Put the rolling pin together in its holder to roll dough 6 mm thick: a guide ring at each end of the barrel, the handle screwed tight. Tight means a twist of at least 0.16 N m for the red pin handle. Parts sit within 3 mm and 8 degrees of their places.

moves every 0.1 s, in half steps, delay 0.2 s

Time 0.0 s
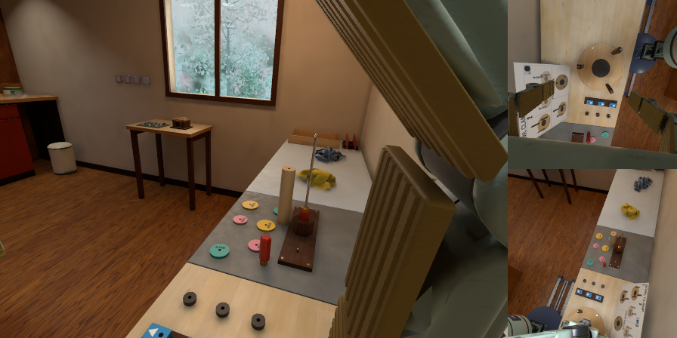C521 R487527269500600500404500529176e408355264

hold
B504500500
B514500500
B527500500
B540500500
B550500500
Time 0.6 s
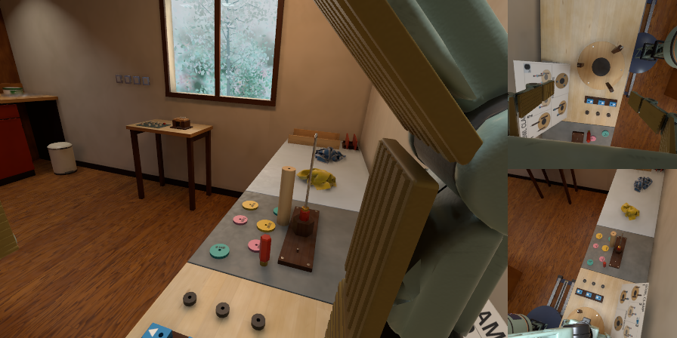C521 R488527272500600501404500529176e408355265

B557500500
B559500500
B558500500
B554500500
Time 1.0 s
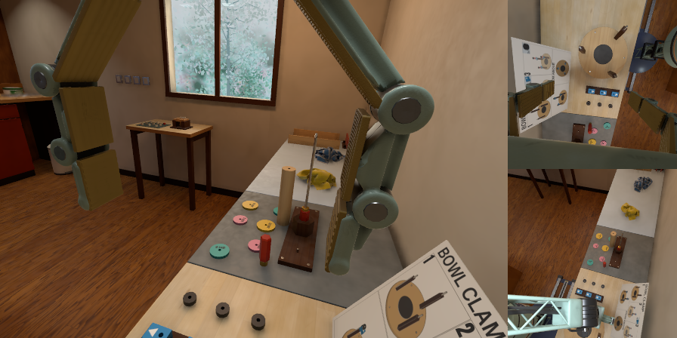C521 R496527296500600500404500529176e416355290

B547500500
B536500500
B523500500
hold
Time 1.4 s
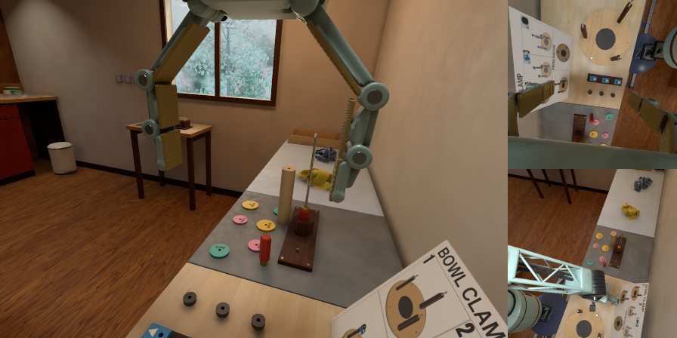C521 R501527314500600500404500529176e421355307

hold
hold
hold
hold
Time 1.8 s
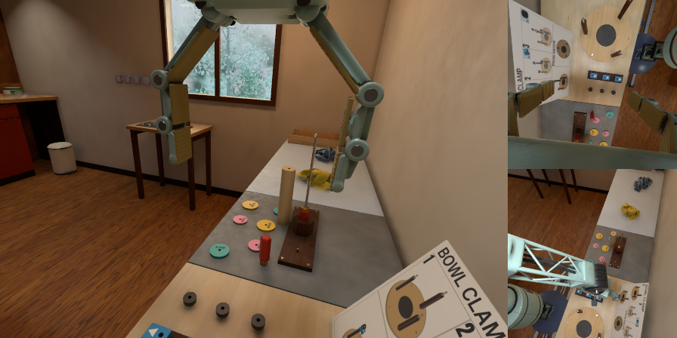C521 R502527317500600500404500529176e423355312

hold
R496508533503492499460
R496520565505484499460
R495538586508476498460
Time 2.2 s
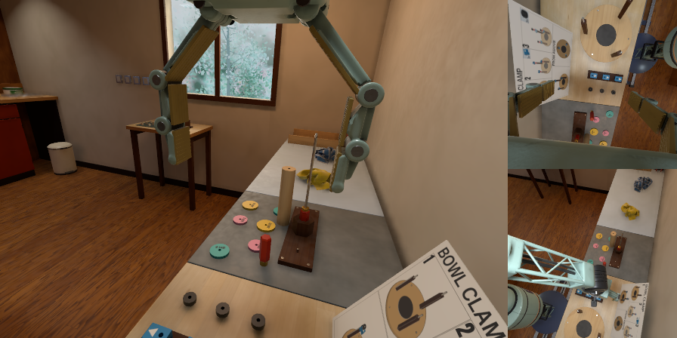C521 R502527318500600500404500529176e423355312

R497552590510472499460
R495562588513470498460
R494566587514470499460
R491570581514468499460
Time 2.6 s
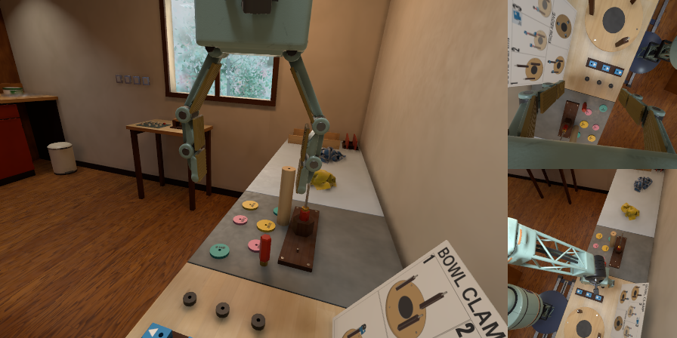C521 R501537338500600506400500508123e430360321

R492574579516466500465
R490576578516466500500
R488576574518466501500
R484576572518466501500
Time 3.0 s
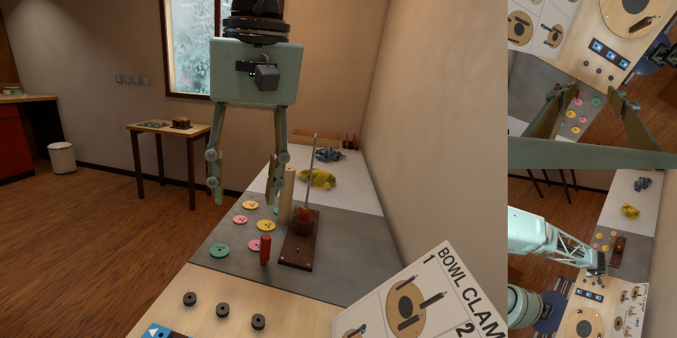C521 R500551353497599512401499487074e438366327

R484578570517464503500
R481578570517464503500
R480578572516466505500
R476578570516466505500
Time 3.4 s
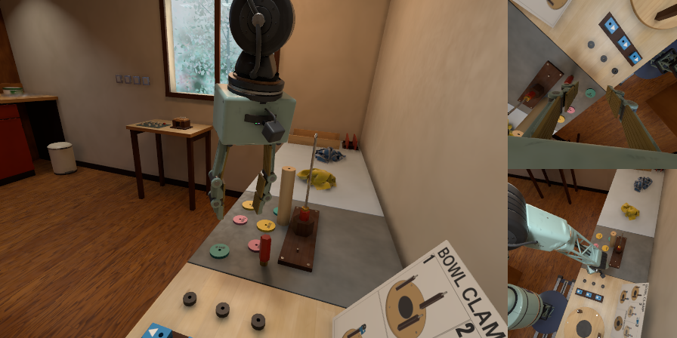C521 R497567368491598520408499462073e451378336

R474578571515466507500
R472578569515468507500
R469576570512470507500
R467576569512470507500
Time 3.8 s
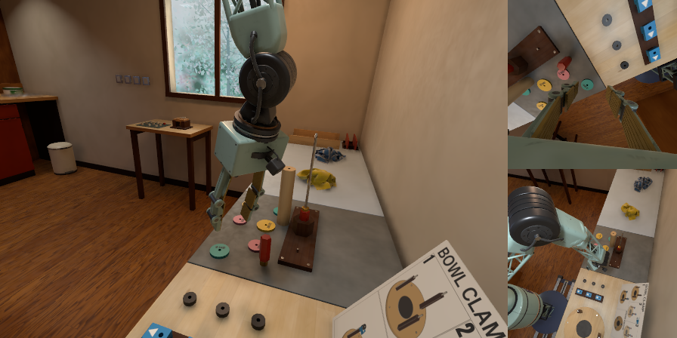C521 R491585385479595524422498437073e466396349

R466576568510472506500
R470576561510474506500
R474572550509478505500
R484556530508488502500
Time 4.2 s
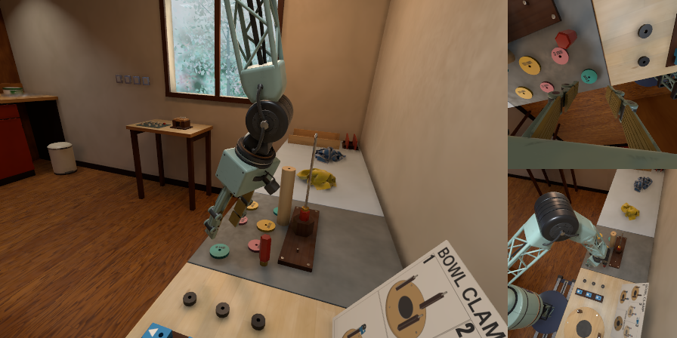C521 R484601399468592523437498422073e474413363

R491536515504496500500
R497518505
R501512503503500499500
R502506501
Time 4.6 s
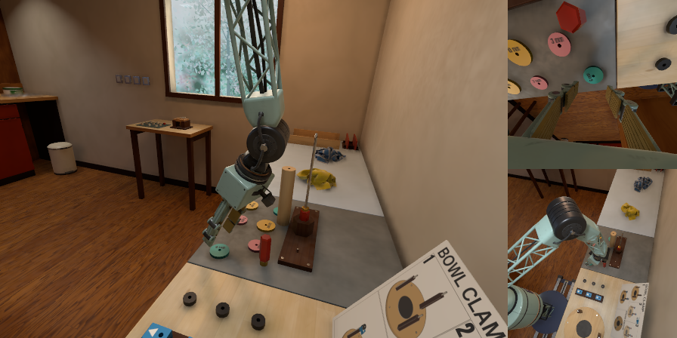C521 R482610404465591523443499418073e477422368

R500504500
hold
hold
hold
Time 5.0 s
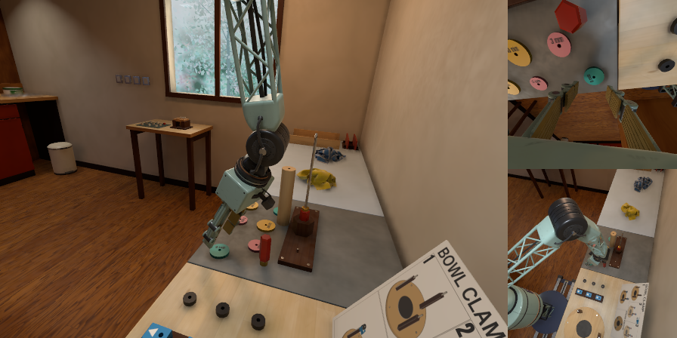C521 R482611404465591524443500418073e477423368

hold
hold
R500514500
R501530498
R501538498
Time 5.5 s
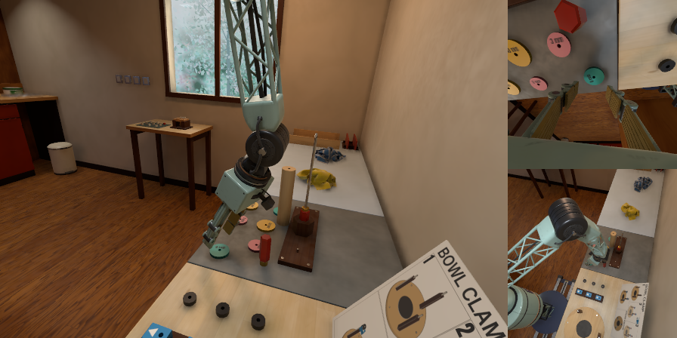C521 R482611404465591524443500418073e478423368

R501534498
R500528500
R500522500
R500516500
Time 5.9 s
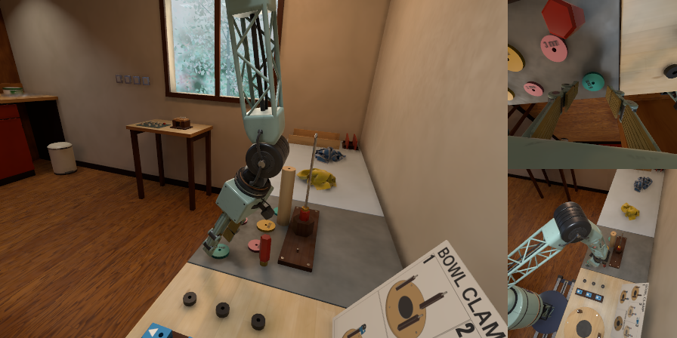C521 R482619404465590524443500418073e480429369

R500508500
R500504500
hold
hold
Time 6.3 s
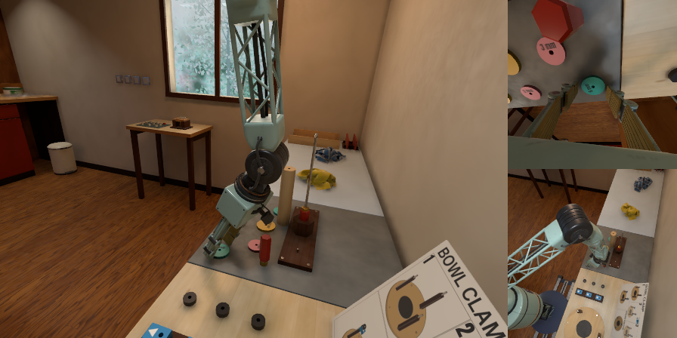C521 R482622404465590524443500418073e482432369

R500500500500500500476
hold
hold
hold
hold
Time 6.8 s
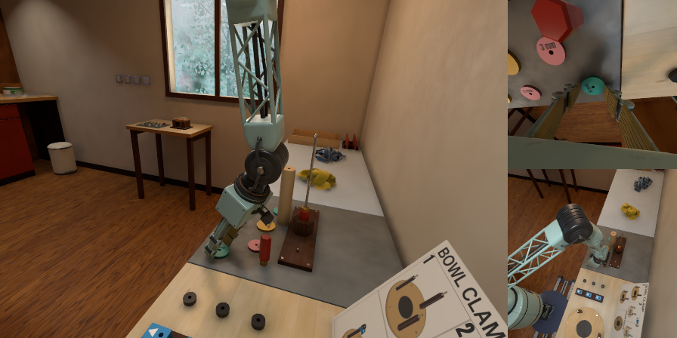C521 R482622404465590524443500418059e482432370

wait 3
R506466501
R515430507
R529404510
R544404520
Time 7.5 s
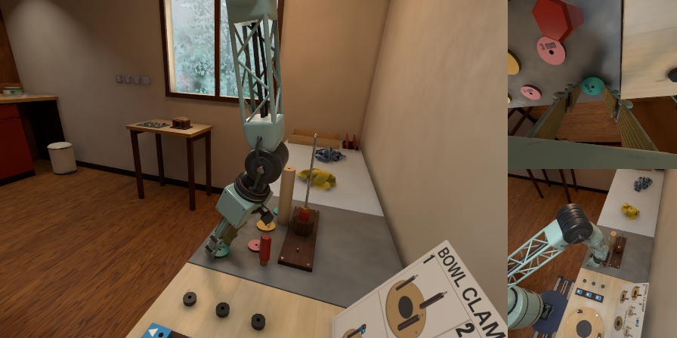C521 R482620404465590525442500418059e481430369

R554406523
R557408525
R561410527
R562408526
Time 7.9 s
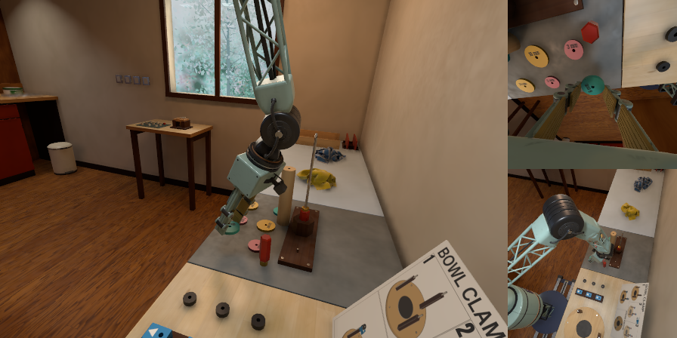C521 R490599407466591524442500418059e474416366

R562408526
R561408527
R561408527
R559408526
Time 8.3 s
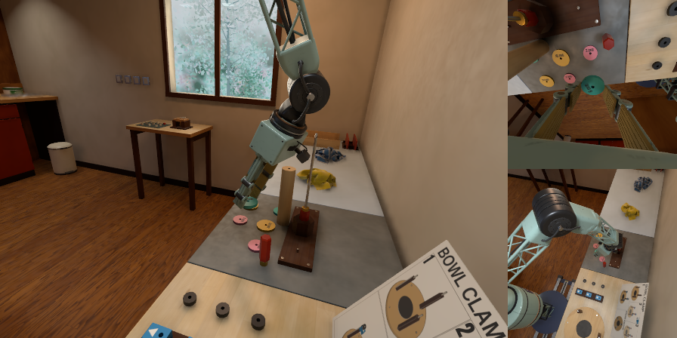C521 R503580412465591524443500418059e469408363

R557406525
R557408525
R554406526
R554406526
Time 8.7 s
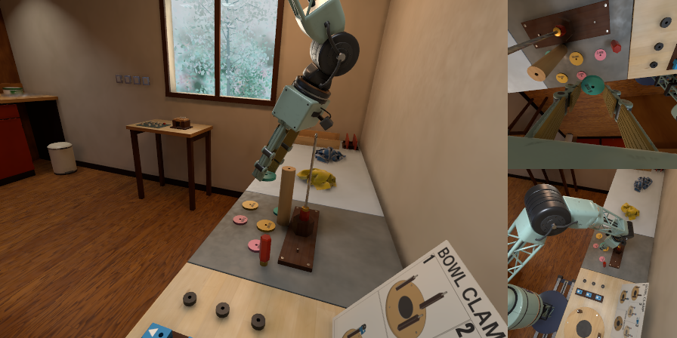C521 R517558418465591524443499418059e466402361

R555404524
R557408525
R565414528
R573428530
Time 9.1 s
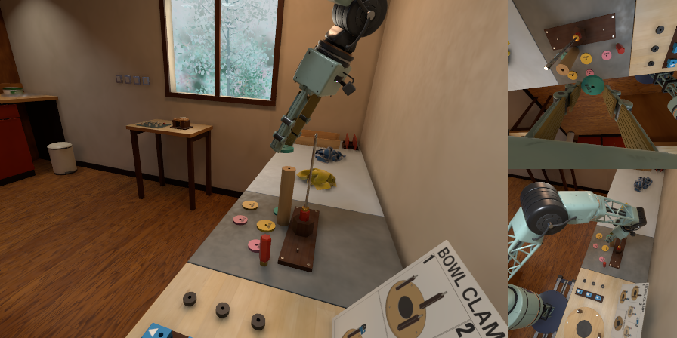C521 R527540423465591523443499418059e465401361

R582456531
R580488530
R559514522
R533526511
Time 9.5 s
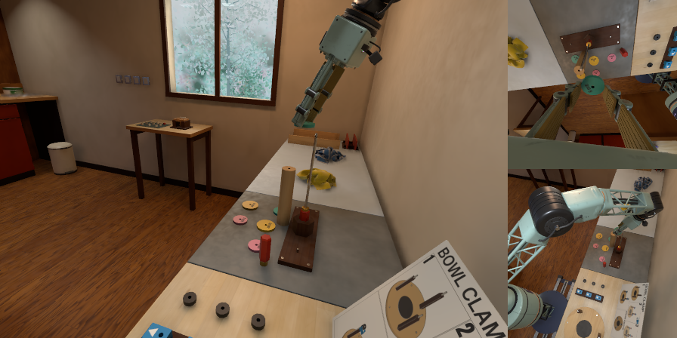C521 R544524429465591523443499418059e473412364

R511522505
R503514502
R500508500
R500506500
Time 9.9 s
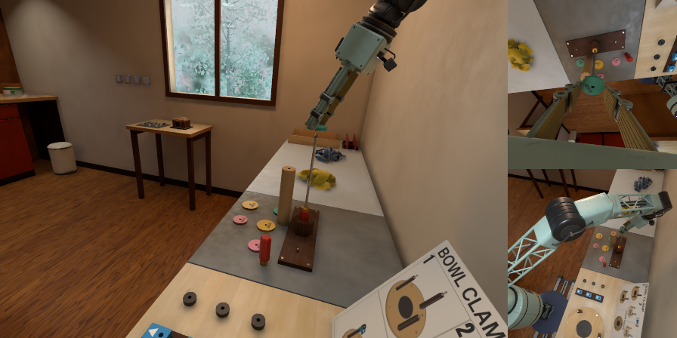C521 R550528431464590524443499418059e477419364

R500504500
hold
hold
hold
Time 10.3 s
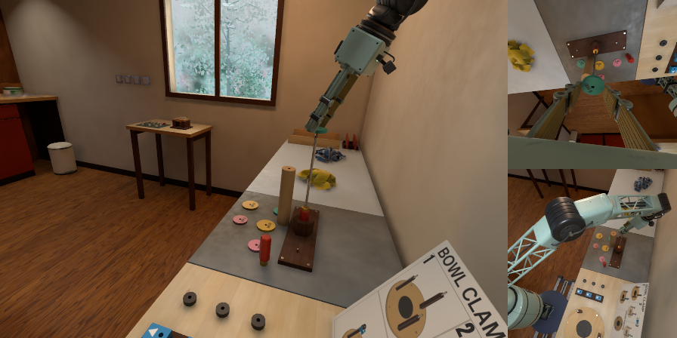C521 R550529431465590524443500418059e476418364

R502504501
hold
R500506500
R500506500
R500508500
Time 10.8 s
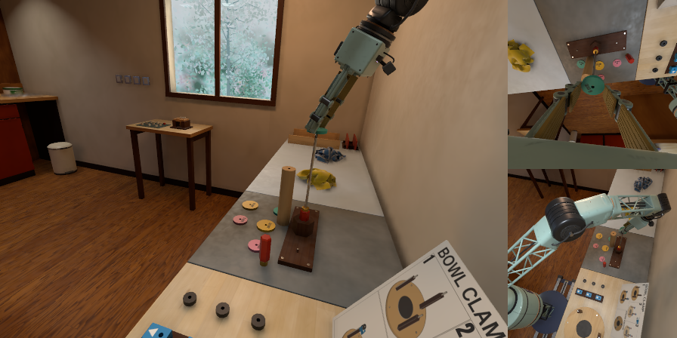C521 R550530431465590524443500418059e477419364

R500508500
R500506500
R500506500
hold
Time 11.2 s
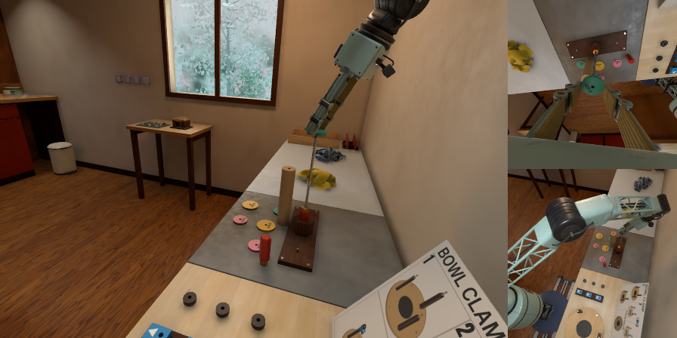C521 R550531431465590524443500418059e477419365

hold
hold
hold
hold
R500510500
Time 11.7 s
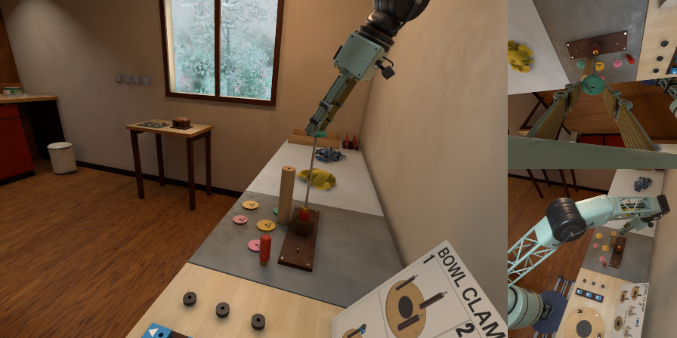C521 R550532431465591524443500418059e477419365

R500520500
R500534500
R501542498
R500558500
R500570500
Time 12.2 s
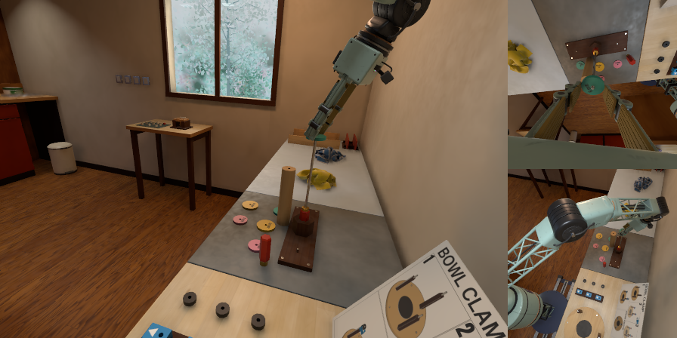C521 R550536431465590524443500418059e478421365

R500582500
R500590500
R500592500
R500594500
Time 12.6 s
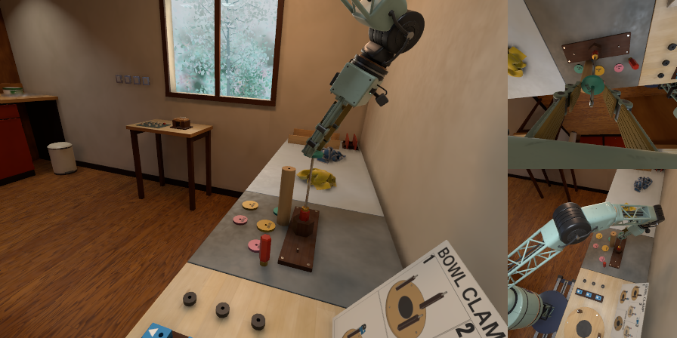C521 R550550431464590524443499418059e481428366

R501594498
R500594500
R500588500
R500582500
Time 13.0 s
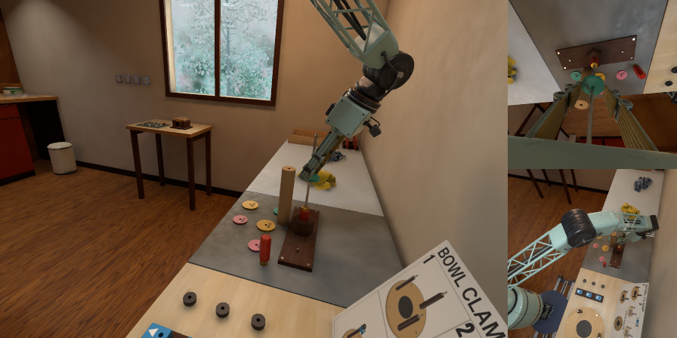C521 R550573431464590524443499418059e487441369

R500570500
R500558500
R500540500
R500526500499500497515
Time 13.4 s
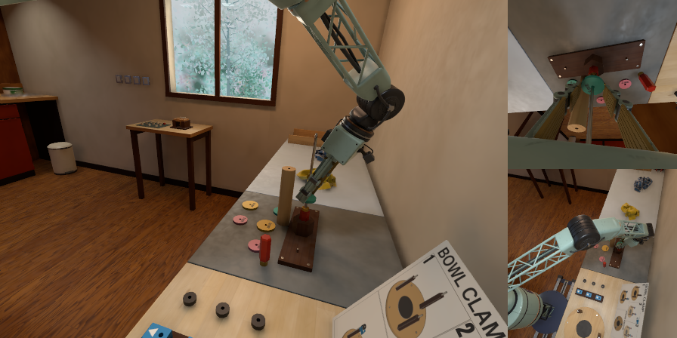C521 R550588431464590524443499418059e489449370

R500512500
hold
hold
hold
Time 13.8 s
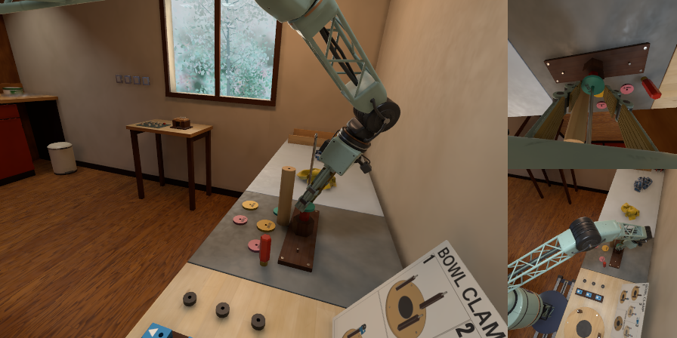C521 R550594431465591524443500418072e490452371

hold
R515468490
R526434483498498496500
R525404482494490487500
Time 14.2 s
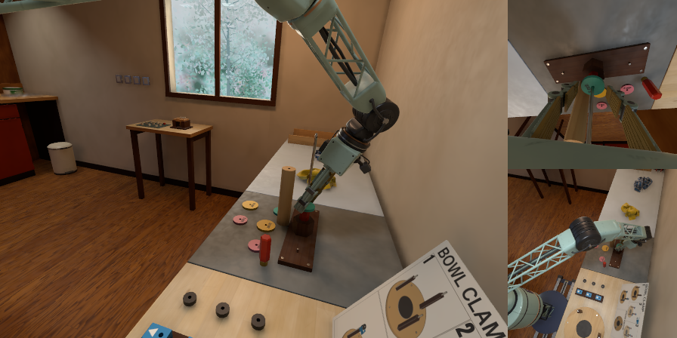C521 R550594431465591524443499418074e490451370

R507398492488482481500
R479400511484478476500
R456412527482478472500
R435430545481476470500
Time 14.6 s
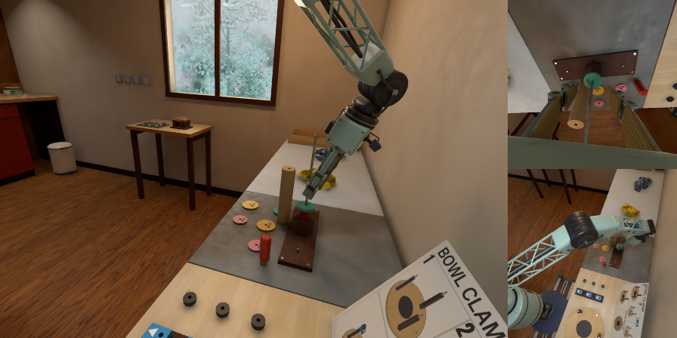C521 R554577428471594519448501415074e485439370

R430448558484476469500
R436470571486480473500
R448486574487482478500
R470500557491488488500
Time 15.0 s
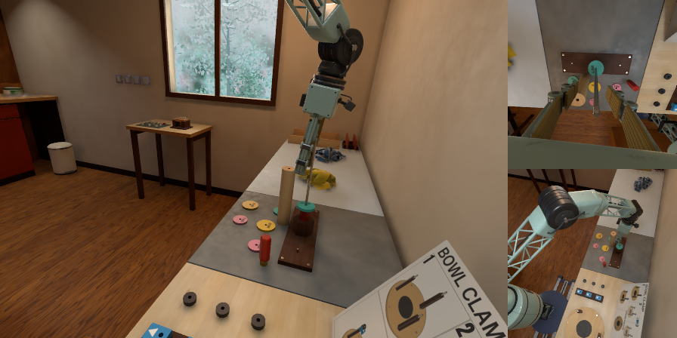C521 R543562437489599506462502407074e467415379

R487508532
R499506513
R499506509
R499504506
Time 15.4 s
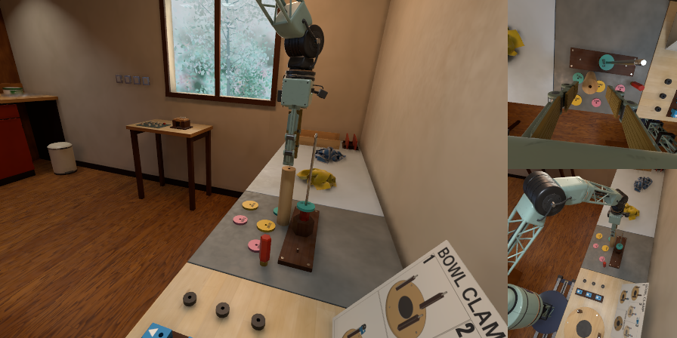C521 R535561448500600499471499404074e457411389

R499502502501500498500
hold
hold
R502500501
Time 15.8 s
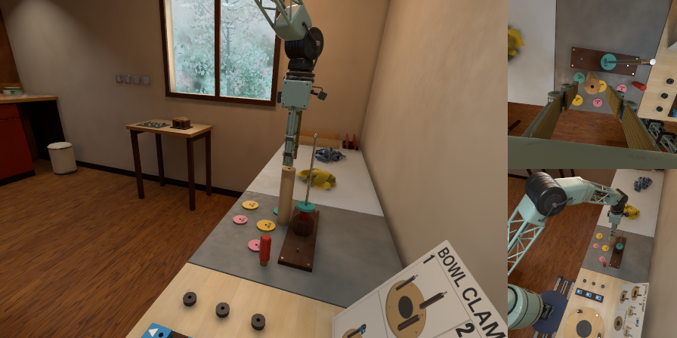C521 R535562450500600500471500404074e457412390

hold
R500504500
R500524500
R502548501
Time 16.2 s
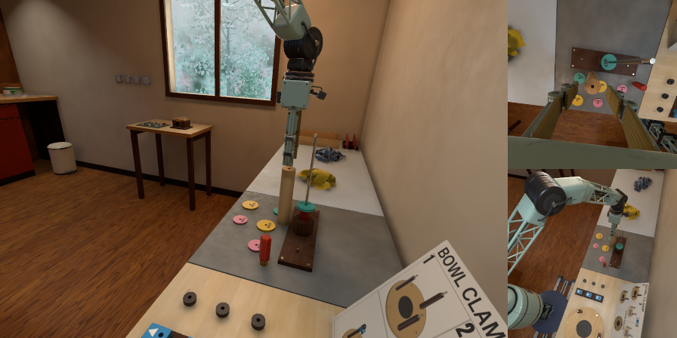C521 R535562450500600500471500404074e457412390

R502562501
R501560498
R498552499
R500542500
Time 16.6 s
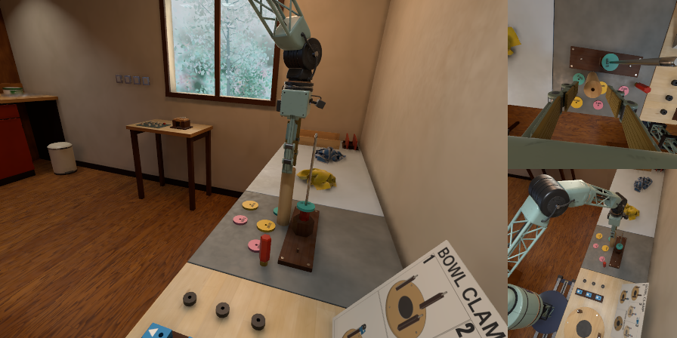C521 R535570450500600500471499404074e459417392

R500530500
R500518500
R500508500
hold
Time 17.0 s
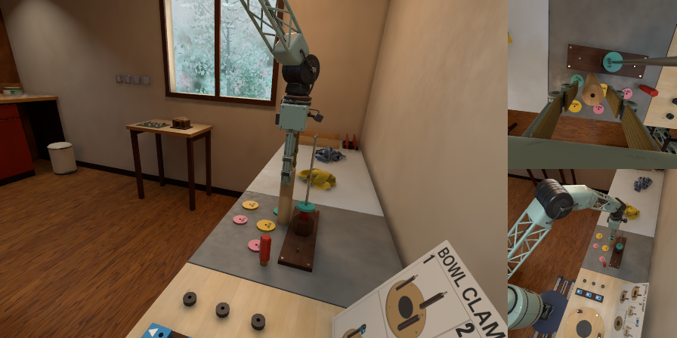C521 R535580450500600500471500404074e462423394

hold
R500498500500500500463
hold
R500500500
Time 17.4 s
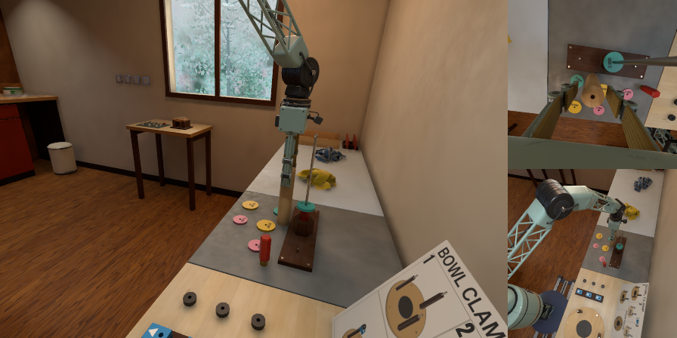C521 R535581450500600500471500404074e462423394

hold
hold
hold
hold
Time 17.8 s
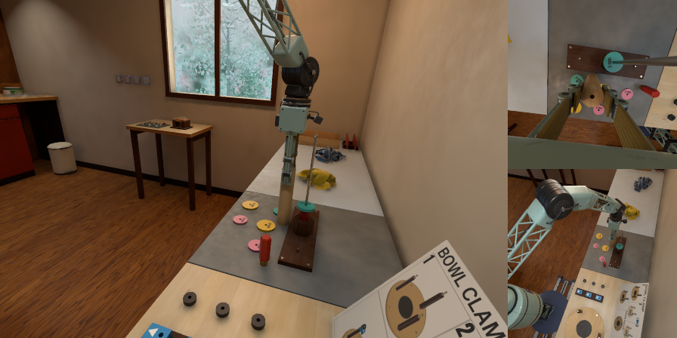C521 R535581450500600500471500404046e462423394

hold
R500468500
R499432497
R496400495
R496394495
R496392495
